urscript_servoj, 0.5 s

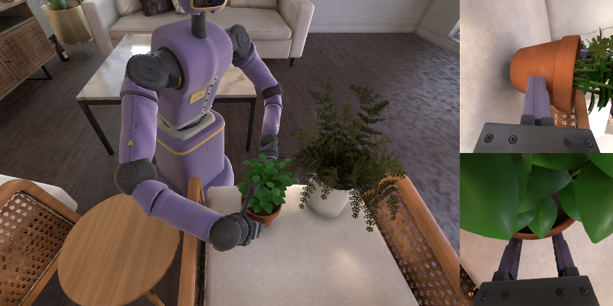R joints 71 45 -58 71 -77 70 76, 479 -153 497, 2 64 -77, 92 29 27, 37. L joints 51 35 -71 98 -12 -9 122, 444 -33 483, 57 -76 -31, -11 -45 89, 0. Torso joints 15. Camera 589 -391 1048, -44 52 -73, 75 67 2
servoj([1.2408, 0.7938, -1.0120, 1.2417, -1.3402, 1.2186, 1.3332]) # right
rq_move(117) # right
servoj([0.8856, 0.6076, -1.2435, 1.7101, -0.2068, -0.1587, 2.1276]) # left
rq_move(255) # left
set_torso([0.015])

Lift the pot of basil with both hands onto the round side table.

servoj([1.3258, 0.9905, -0.9264, 1.3318, -1.1905, 1.4577, 1.2834]) # right
rq_move(120) # right
servoj([0.9743, 0.4781, -1.2912, 2.0561, -0.1188, -0.6980, 2.0618]) # left
rq_move(254) # left
